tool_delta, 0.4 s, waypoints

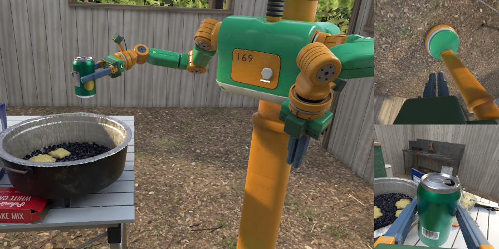R -323 269 1037, -75 24 -61, -64 -2 77, 64. L 235 306 605, 10 93 36, -70 -19 69, 3. Camera 508, 2 37 93, 100 -5 0

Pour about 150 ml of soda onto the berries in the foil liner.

R419545494483499505491 L500500500500500500503
